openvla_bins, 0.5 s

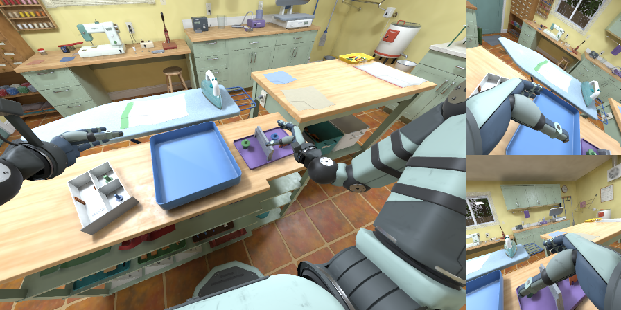R 145 -76 540, -73 -18 66, 50 -80 34, 81, tips 13 -10 103, 18 89 104, 3 90 105, -11 90 102. L -290 -52 365, 57 -35 74, 82 15 -56, 81, tips 13 10 103, 18 -89 104, 3 -89 105, -11 -90 102. Base. Head -14 49. Camera 1404, 0 -65 -76

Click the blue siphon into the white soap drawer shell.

129 128 128 128 128 128 255 128 128 128 128 128 128 128 128 128 128 128 128 129 128 128 128 128 128 255 128 128 128 128 128 128 128 128 128 128 128 128 166 36 95 128 128
